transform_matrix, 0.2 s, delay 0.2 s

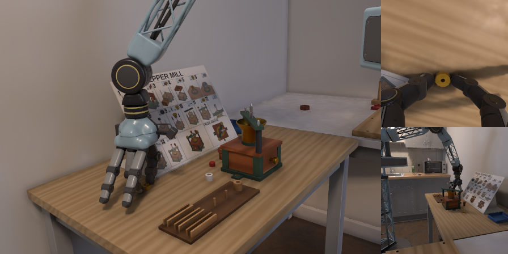R 489 605 843, 0 0 -100, -92 40 0, 27, tips 0 -30 176, 30 125 157, 0 21 178, -30 125 157. Base. Camera -302 478 1212, 96 0 -28, -2 -100 -6
matrix: -0.401 -0.916 0.001 0.489 -0.916 0.401 -0.001 0.605 0.000 -0.002 -1.000 0.843; gripper: 0.027; thumb: 0.000 -0.030 0.176; index: 0.030 0.125 0.157; middle: 0.000 0.021 0.178; ring: -0.030 0.125 0.157
base: 0.000 0.000 0.000

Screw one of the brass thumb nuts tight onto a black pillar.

matrix: -0.400 -0.916 -0.001 0.488 -0.916 0.400 -0.001 0.605 0.001 0.001 -1.000 0.842; gripper: 0.010; thumb: 0.000 -0.023 0.174; index: 0.030 0.121 0.161; middle: 0.000 0.012 0.175; ring: -0.030 0.121 0.161
